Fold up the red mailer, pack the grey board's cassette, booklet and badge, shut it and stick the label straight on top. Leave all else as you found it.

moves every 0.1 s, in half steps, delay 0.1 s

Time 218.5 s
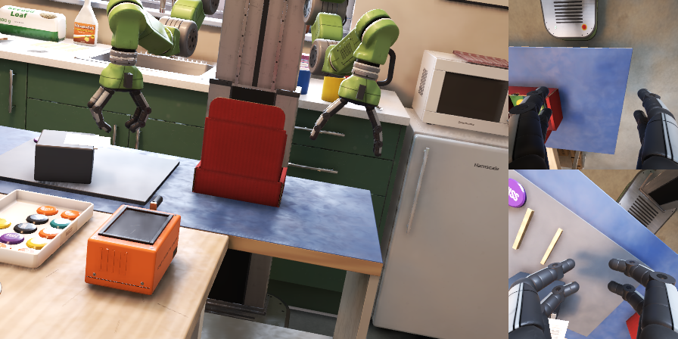C516 R428589599501600500581499558050t519466641i518532639m482531639r482468639e451539671 L564576592491599494599509487126t518574647i518426647m482426647r482574646e556539668

R400520522500446502500m500505500
R400520522501444504500
R402520520499444504500
R402520520499446502500
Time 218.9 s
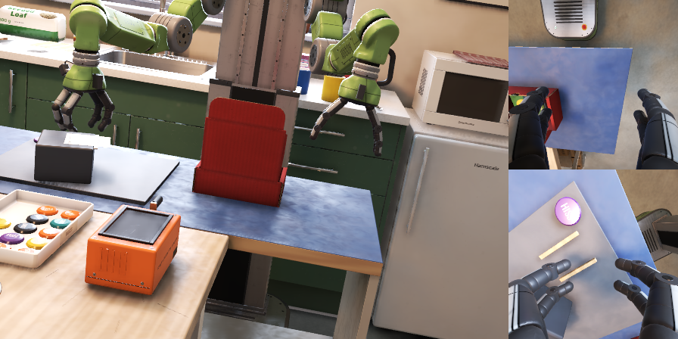C516 R407594604501600500550500586062t519461640i518539640m482539640r482461640e446538669 L563576592491599494599508487126t518574647i518426647m482426647r482574646e556539668

R406518521499450502500
R418516518499456502500
R451508512500472502500
R484500504
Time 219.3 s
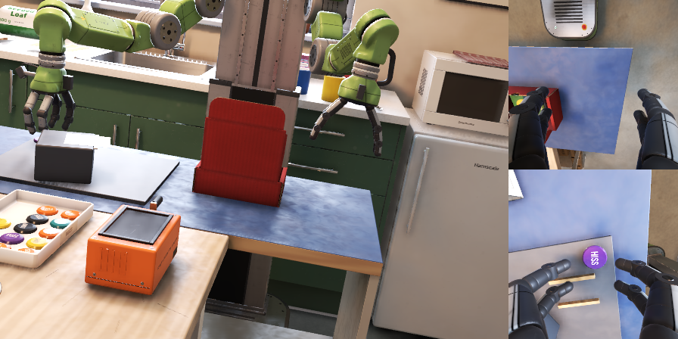C516 R388598607501600500518500598062t519461640i518539640m482539640r482461640e438536665 L563576592491599494599508487126t518574647i518426647m482426647r482574646e556539668

hold
hold
hold
hold
